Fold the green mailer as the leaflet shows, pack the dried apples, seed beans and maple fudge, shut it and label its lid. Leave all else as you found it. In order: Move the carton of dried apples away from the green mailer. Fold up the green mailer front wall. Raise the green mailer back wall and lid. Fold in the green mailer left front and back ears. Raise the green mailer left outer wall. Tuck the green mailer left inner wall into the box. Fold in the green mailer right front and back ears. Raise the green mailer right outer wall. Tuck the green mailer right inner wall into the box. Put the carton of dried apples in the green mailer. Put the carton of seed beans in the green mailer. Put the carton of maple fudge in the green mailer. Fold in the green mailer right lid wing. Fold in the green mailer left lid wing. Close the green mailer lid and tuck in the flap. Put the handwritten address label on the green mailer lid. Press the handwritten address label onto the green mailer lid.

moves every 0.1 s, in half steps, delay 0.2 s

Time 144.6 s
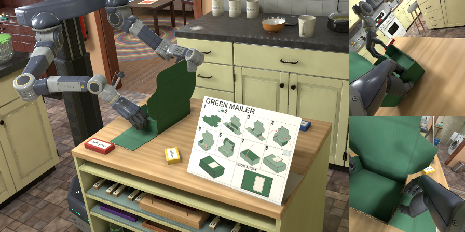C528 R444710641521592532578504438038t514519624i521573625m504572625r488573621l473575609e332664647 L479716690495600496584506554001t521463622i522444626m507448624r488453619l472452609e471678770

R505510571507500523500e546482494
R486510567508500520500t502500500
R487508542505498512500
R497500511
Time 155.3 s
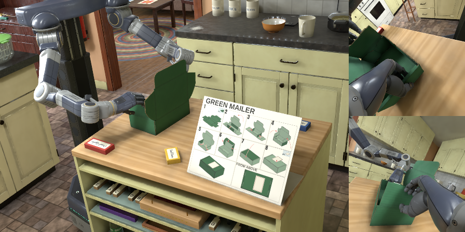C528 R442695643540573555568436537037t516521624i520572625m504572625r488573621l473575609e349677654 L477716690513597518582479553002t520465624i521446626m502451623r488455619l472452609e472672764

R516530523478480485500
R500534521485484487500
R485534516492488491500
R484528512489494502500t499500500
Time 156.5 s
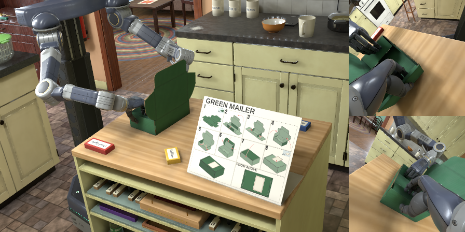C528 R443710650518596522560472575037t515521624i521573625m505573625r488573621l473575609e353671651 L477716690513597518582479553002t520465624i521446626m502451623r488455619l472452609e472673764

R505528509474500521500
R504518504482500513500
Ri500499500m499499500
R500500500500500500500
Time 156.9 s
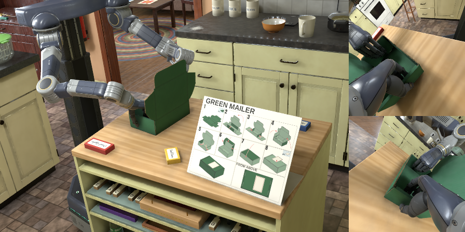C528 R444716650505600505563493578037t515521624i521573625m505573625r488573621l473575609e355669650 L477716690513597518582479553002t520465624i521446626m502451623r488455619l472452609e472673764

hold
hold
R497500500t500504500r500496500l500495500
R496500498
R496498496t500504500i500499500m500499500r500496500l500495500
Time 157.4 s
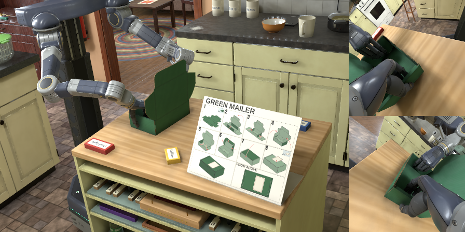C528 R444716650505600505563493578038t515521624i521573626m504573625r488573621l473575609e355668649 L477716690513597518582479553002t520465624i521446626m502451623r488455619l472452609e472673764

R496498496t500501500r500501500l500495500
R496496496t501515496i500490498m501494498r500498500l500498500
R496496496t501511497i500492498m501495498
R496496496i500493499m500495499r500498500
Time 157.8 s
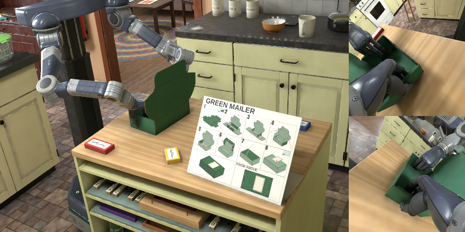C528 R443716649505600505563493578034t515525624i521574626m504573626r488571622l473568609e355668649 L477716690513597518582479553002t520465624i521446626m502451623r488455619l472452609e472673764

R497496497t501506499i500494499m500497500r500498500l500499500
R497496497t500506499i500494499m500497500
R497496497t500507499i500492499m500495499l500498500
R497496497t500508498i500491498m500494498r500498499l500498500
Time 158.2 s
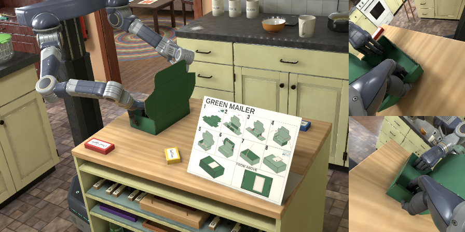C528 R442715648505600505563493577022t516532622i521569625m504569625r488569622l473568609e354668649 L477716690513597518582479553002t520465624i521446626m502451623r488455619l472452609e472673764

Rt500509498i500490498r500497499l500498500
R497496500t500510497i499489497m500493498l500498500
Rt501511496i499488497l500498500
Rt501512496i499487497m500492498
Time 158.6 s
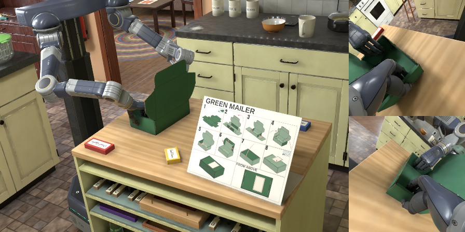C528 R442715648505600505563493577018t516535623i521568625m504568625r488567621l473566609e354668649 L477716690513598518582479553002t520465624i521446626m502451623r488455619l472452609e472673764

Rt501514496
Rt501515495i500486496m500492498l500499500
R499498499t501517494i500485495m500491497
Rt501518493i500484495m501490497r500498500l500498500
Rt501519493
Rt502520492i499483495m501490497r500497499
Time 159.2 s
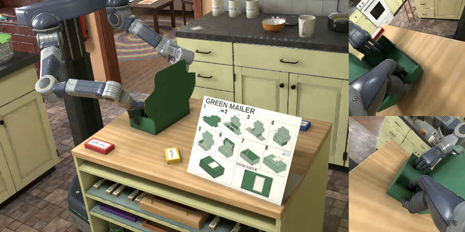C528 R441715648505600505563493578017t515535623i521567625m504567625r488567621l472564609e354668649 L477716690513598518582479553002t520465624i521446626m502451623r488455619l472452609e472673764

Rt502521491
R499496499t502522490i499482494m500489496r500497499
R499494499
R499492499t502524490i499481494
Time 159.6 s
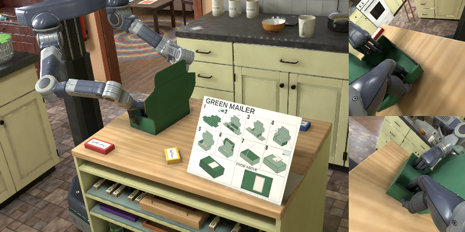C528 R442715648505600505563493578016t516535623i521566626m504567626r487566621l472563609e354668649 L477716690513598518582479553002t520465624i521446626m502451623r488455619l472452609e472673764

hold
Rt502526488i499480493m500488495r501497499l501498500
R499496499
Rt502527487i499479492
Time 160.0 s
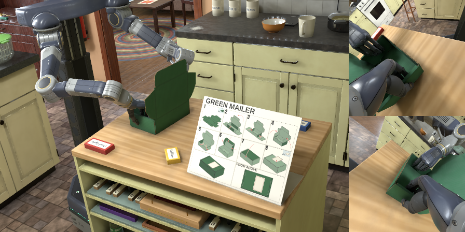C528 R442714648505600505563493578016t516536623i521566626m504567626r487566621l472563609e354668649 L477716690513598518582479553002t520465624i521446626m502451623r488455619l472452609e472673764

Rt503529486i498477492m501486495
Rt503530485l500498499
hold
Rt504531484i500480492r500498500l500498500
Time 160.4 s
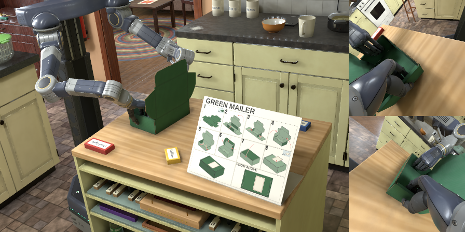C528 R441714648505600505563493578013t516537622i521564625m504564625r488565621l473562609e354668649 L477716690513598518582479553002t520465624i521446626m502451623r488455619l472452609e472673764

Rt504529485i500482493m500492497l500499500
R501494504t504530484i500481492m500491497r500498500
Rt504531483r500498500l500498500
R503492503t505533482i501479491m500489496r500497500
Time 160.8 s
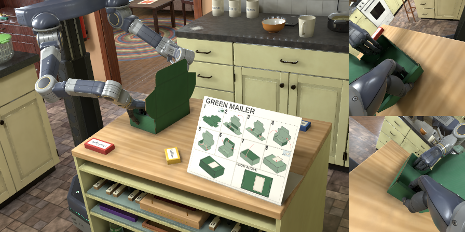C528 R441714647505600505563494577004t515541622i520559624m504560624r488562620l473561609e354668649 L477716690513598518582479553002t520465624i521446626m502451623r488455619l472452609e472673764

R503492503t505534481i501478490m501488495
Rt505535480r500497499l500497499
hold
hold
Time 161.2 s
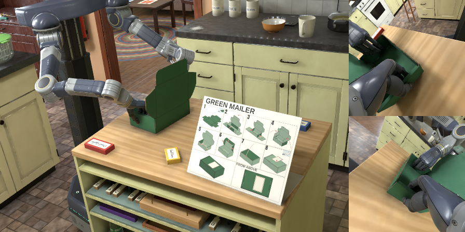C528 R441713647505600505563493578003t516541622i522559625m504559625r488561621l473561609e354667649 L477716690513598518582480553002t520465624i521446626m502451623r488455619l472452609e472673764

R501504504
R501510504
R503514503
R503514503
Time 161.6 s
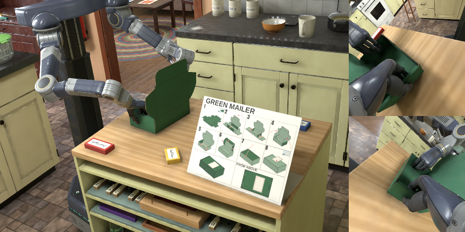C528 R441714647504600505563494578003t515541622i520558624m505559624r488560620l473560609e354668649 L477716690513598518582480553002t520465624i521446626m502451623r488455619l472452609e472673764

R501510504
hold
L502520509
hold
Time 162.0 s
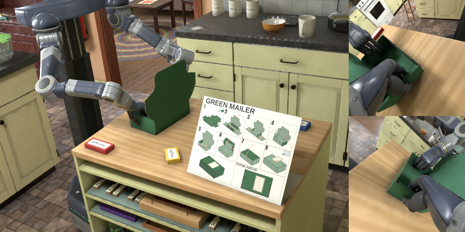C528 R441715647505600505563493578003t515541622i520558624m505559624r488560620l473560609e354668649 L477717690513597518582479553002t520465624i521446626m502451623r488455619l472452609e472673764

Rt503533482i500480492l501498500 Lt500467485i499520491m502506497
Rt502526488i500484494m500491496r500499500 L502516509t500488496i500507497m501502499
Rt500518492i498489496m499493497 L502510509t500501500i501499500m500499500r500499500l500499500
Rt499512496i496493498m499495498r500501501 L502506509t500502500i501498500m499498500r500498500l500498500
Rt499509497i498495498m500496498l500499500 L502498509t500502500i500497500m499497500r500496500l500496500
Rt499506498i499496498m500497498 L503474506t500503500i500496500m499496500r499495500l499495500
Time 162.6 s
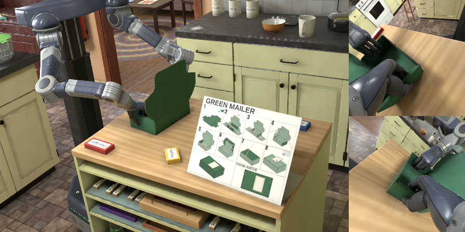C528 R441715647505600505563493577004t515540623i522558625m505559624r488560620l473560609e354669649 L477717690513597519582478553004t520467624i521445625m502451623r488455619l473451609e472673763

Rt500505499i500497499m500497499 L500448503t498510500i500487499m499486500r498483502l499481501
Rt500504499i500498499 L499420501t497517500i500479498m501476501r498477503l500475501
Rt500504499m500498500 L496408501499498499500t496513500i500481499m501481502r500480502l500479500
Ri500498500 L489424497494486500500i500491500m502487501r502488501l501488499e513476502
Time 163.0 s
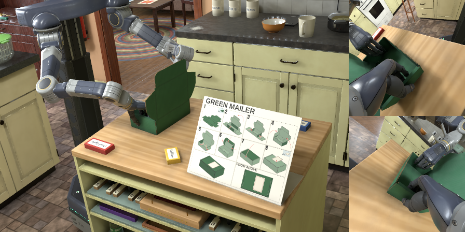C528 R442715648505600505563493578006t514538623i521559625m504559624r488561621l473560609e354669649 L478711691514597520582478553016t520471624i521438626m501444623r487448620l471443609e473671763

Rt501504499i500499500 L482450492489474502500t498502500i500499501m502495501r501491500l501494499
Ri500498500 L476472489484466504500
Rm500497499 L472486487483462505500
L469492487480460505500
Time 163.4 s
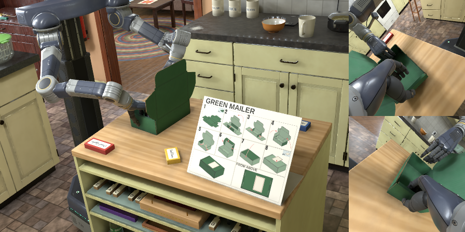C528 R442715648505600505563493578006t514538624i521559625m504559625r488561621l473560609e354668649 L475695689511598515574482565048t516484624i521421625m503423625r487424622l472421609e475669766

L471494486480458505500
L468494486481458503500
L468496486481458503500
L468496486480458505500
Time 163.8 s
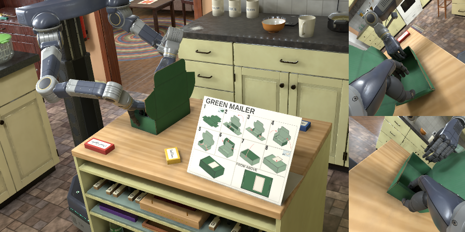C528 R442715648505600505563493578006t514538624i521559625m504559625r488561621l473560609e354668649 L469693686505600505554493584048t516485624i521422625m504422625r487422622l473420609e473676770

L468494486480458505500
L468494486480458502500
L467496487480458502500e468534513
L465498486481458503500
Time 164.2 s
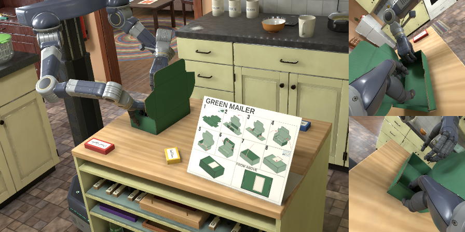C528 R442715648505600505563493578006t514538624i521559625m504559625r488561621l473560609e354668649 L462692682503600491525508597048t516485624i521422625m504422625r487422622l473420609e466686775

L464498484480458505500
L463500483480458505500
L460502483481458503500
L458504481481458503500
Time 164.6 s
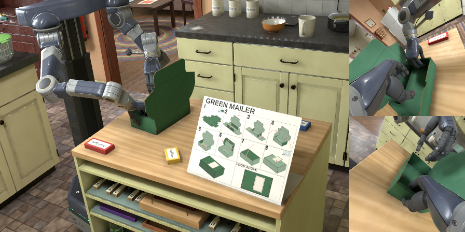C528 R442715648505600505563493578006t514538624i521559625m504559625r488561621l473560609e354669649 L455691678505597478493523597048t516485624i521422625m504422625r487422622l473420609e458693777

L456508478483456505500
L453514475483456505500
L449518474483456505500
L447518472483456505500
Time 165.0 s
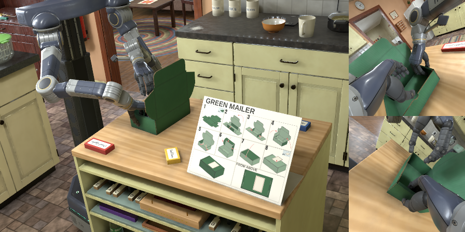C528 R442715648505600505563493578006t514538624i521559625m503559625r488561621l473560609e354669649 L445692673511593466458536584048t516485624i521422625m504422625r487422622l473420609e445700773

L447520472483458505500
L452524471483460505500
L457530471486466505500
L473540473491480502500
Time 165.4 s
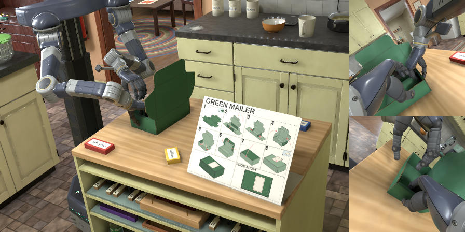C528 R442715648505600505563493578006t514538624i521559625m503559625r488561621l473560609e354669649 L434697666519589459433543561048t516485624i521422625m504422625r487422622l473420609e437700764

L488546478496492501500e496496487
L498538489
L501526499
L500522503
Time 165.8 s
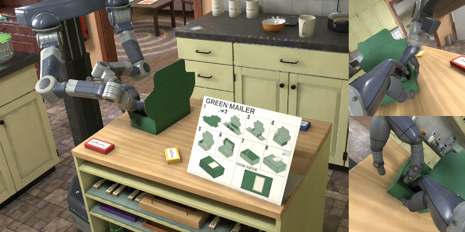C528 R442715648505600505563493578006t514538624i521559625m503559625r488561621l473560609e354669649 L429705660524587457425544549048t516485624i521422625m504422625r487422622l473420609e435699760

L501530504
L503538503i500503500
Rt503504499m501497499l499499500 L506542500i500506500
L507540499i499509500
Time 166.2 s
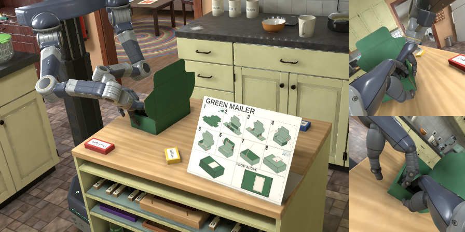C528 R441715648505600505563493577006t514538624i521559625m503559625r488561621l473559609e354669649 L429707660524586455426547548050t516485624i521418625m504422625r487422622l473420609e435699761

Li498512500
Li498515500
Rl501498499 Li497517500
Rt501503499m500498499l501499500 L508528503i497519500
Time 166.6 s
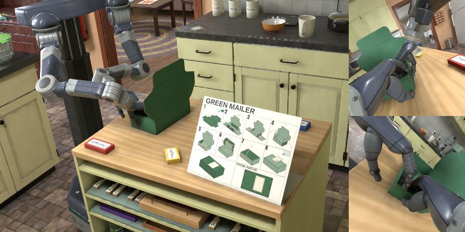C528 R441715648505600505563493577006t515538624i521559625m504559625r488561621l472559609e355669649 L428709660526584453427549548052t515485624i523413625m504422625r487422622l473420609e434700762

R499502499t500501500i500499500m500499500l500499500 L508498503i497521499
R499500499t500499500i500501500m500501500r500501500l500501500 L511464506511500506500i497523499
Rt500498500i500502500m500502500r500503500l499502500 L519446518511504503500i497520498
R496496501t500496500i500503500m500504500r500504500l500505500 L530440530511510503500
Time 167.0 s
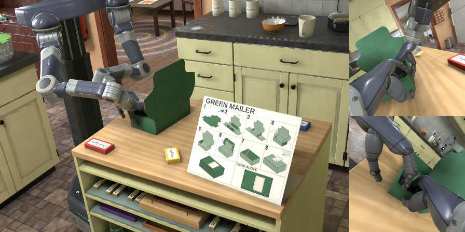C528 R442716648505600505563493578007t515537624i521560626m504559625r488561621l472559610e355669649 L429707659525586455426547549047t515485624i522422626m504422625r487422622l473420609e435699761

R497494506t500495500i500504500m500505500r500505500l500505500 L541448539513514502500i501492500
R498490504t500487500i500511499m500512500r500512500l499513500 L550458546516518499500i501487501e531500528
R500472503t500483500i500515499m500515500r500515500l499517500e503480492 L556464549517522498500i501488501
R500450503i500512500r500510500l500513500 L557464548517522498500
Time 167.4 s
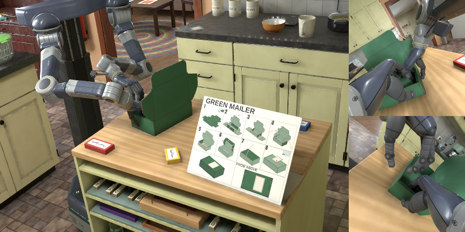C528 R441715647505600505563493577016t515533624i521564626m504564625r488566621l472564609e354668649 L436696666520590461430541559043t515484624i520432624m504422625r487422622l473420609e440699764

R500430503t500492500l501507499 L557464548517520498500
R500418503 L557464548518520499500i500499500
R499416501 L556464546517522501500
R499422501t500499500e508460485 L552468545516520499500
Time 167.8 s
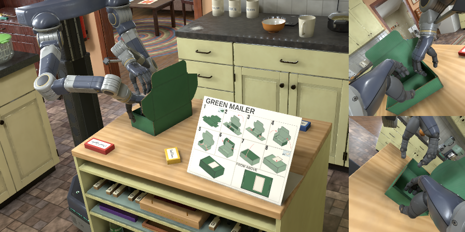C528 R441705647505600505563493577045t515518624i521577625m504577625r488578621l472579609e354664647 L447690675516594469440534572047t515484624i521423625m504422625r487422622l473420609e445699769

R500452503 L533480530510512499500
R498484504
hold
R499500501
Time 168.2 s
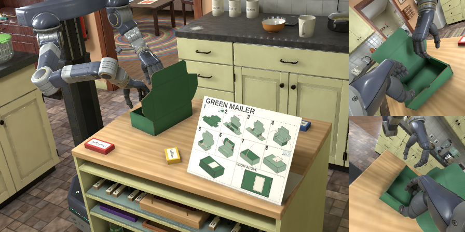C528 R441690647505600504563494577046t515516624i521577625m504578625r488578621l472580609e354657644 L458684684513597478451526583047t515484624i521423625m504422625r487422622l473420609e451696771

hold
hold
L501500504
hold
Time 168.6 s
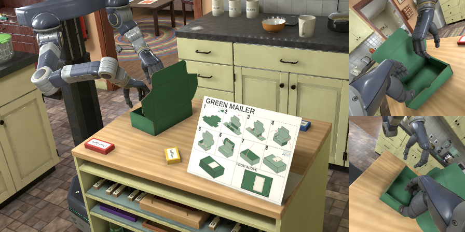C528 R441690647505600505563493577046t515516624i521577625m504578625r488578621l472580609e354657644 L458684684513597478451526583047t515484624i521423625m504422625r487422622l473420609e451696771

hold
hold
R471502480499498501500t500491500i500509500m500509500r499509500l500509500 L518504540496506498500
R444506459499496501500t500483500i500517500m500517500r499517500l500514498 L536508578494510497500
R433506453499496501500t500483500i500516500m500516500r500516500l500513498 L544508595494510497500
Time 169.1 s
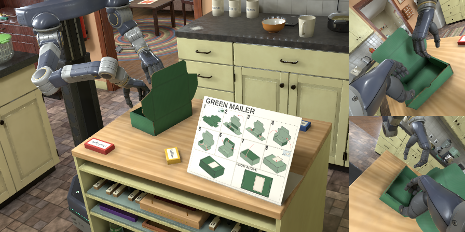C528 R441690647505600505563493577046t515516624i521577625m504578625r488578621l472580609e354657644 L458684684513597478451526583047t515484624i521423625m504422625r487422622l473420609e451696771

R434506455497496503500t500489500r500510500l500507498e465494497 L542508594494512497500
R436506453497496503500l500503499e466490496 L544510590493512498500e442526567
R436506450499496501500l500502499e470492497 L546510588493512498500
R436508450499496501500e472494499 L544510590496512498500
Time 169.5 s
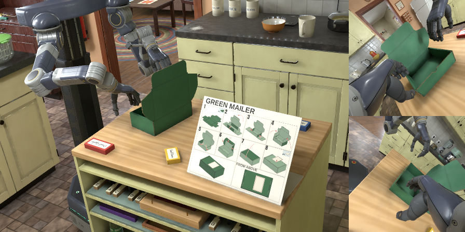C528 R428692638503600503561495579081t515499624i521595626m504595625r488595621l472595607e346657644 L466686702513595472458531586047t515484624i521423625m504422625r487422622l473420609e441704788

R436508453497496503500 L544510590496512498500
R436508453497496503500 L544510590494512497500
R440508455497496503500 L544510593494512497500
R448520461 L544510593494512497500
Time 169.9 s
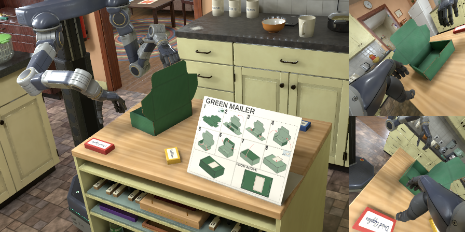C528 R414694627502600502558497581083t515497624i521595626m504595625r487596622l472597606e339656644 L476688721512594467466535587047t515484624i521423625m504422625r487422622l473420609e429708796

R459534470499498501500 L544510590494512497500
R471550480499498501500e497510503 L546510588496512498500
R483556491e501516504 L541508584496512498500
R493538498e503510503 L524504553497508500500
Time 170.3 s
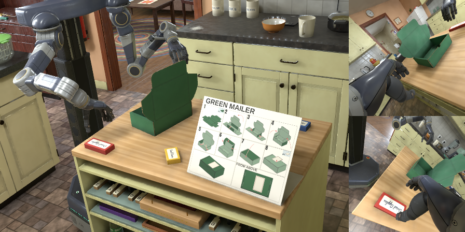C528 R403698617501600501557498582083t515497624i521595626m504595625r487596622l472597606e335657644 L486690740511591461475540588047t515484624i521423625m504422625r487422622l473420609e426708798

L508502520
L500500503
hold
hold
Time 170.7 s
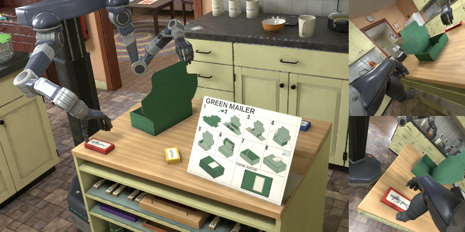C528 R401706616501600501556499583083t515497624i521595626m504595625r487596622l472597606e335659645 L492691752509590458481543588047t515484624i521423625m504422625r487422622l473420609e430707801

hold
hold
hold
R497498503
hold
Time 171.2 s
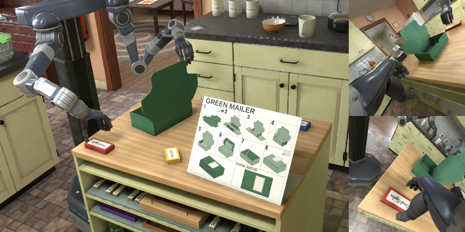C528 R401706616501600501556499583083t515497624i521595626m504595625r487596622l472597606e335659645 L492691751509591459481542589047t515484624i521423625m504422625r487422622l473420609e430707801

hold
hold
R500526506t500506500i500495500m500495500r500495500l500497501
R498550507l500495502
R497554506t500505500r500495500
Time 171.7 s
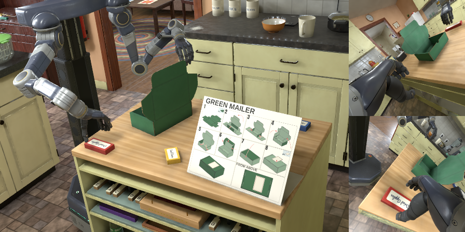C528 R400706616501600501556499583083t515497624i521595626m504595625r487596622l472597606e335659645 L492691751509591459481542589047t515484624i521423625m504422625r487422622l473420609e430707801

R497542503t500512500i500495500m500497500
R499524501t500501500i500499500m500499500
hold
hold
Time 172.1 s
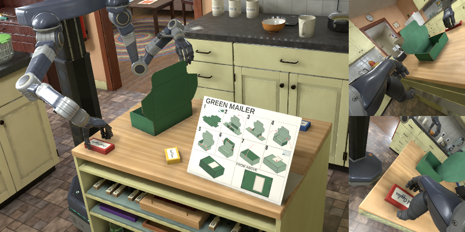C528 R400717617501600501556499583070t515505624i521590626m504590625r487591622l472593608e336664647 L492691751509591459481542589047t515484624i521423625m504422625r487422622l473420609e430707801

hold
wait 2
Rt500506500i500495500m500495500r500495500l500491501
hold
Rm500495500r500495500l500492501
